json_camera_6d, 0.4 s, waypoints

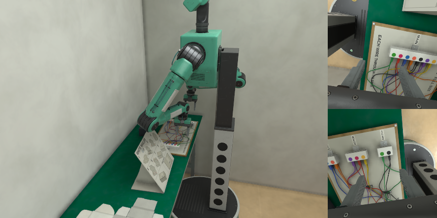R 222 -5 2033, 0 93 38, 96 10 -26, 65. L 132 173 1701, 4 89 45, -96 -9 26, 65. Base. Camera 990, -3 -91 -41
{"right": {"position": [0.222, -0.005, 2.033], "rotation": [0.274, -0.363, 0.891, 0.962, 0.099, -0.255], "gripper": 0.065}, "left": {"position": [0.132, 0.173, 1.701], "rotation": [-0.275, 0.445, -0.852, -0.961, -0.095, 0.260], "gripper": 0.065}, "base": [0.000, 0.000, 0.000]}

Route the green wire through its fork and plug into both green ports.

{"right": {"position": [0.223, -0.048, 2.023], "rotation": [0.273, -0.399, 0.875, 0.962, 0.096, -0.257], "gripper": 0.070}, "left": {"position": [0.147, 0.153, 1.668], "rotation": [-0.275, 0.404, -0.872, -0.961, -0.093, 0.260], "gripper": 0.070}, "base": [0.000, 0.000, 0.000]}
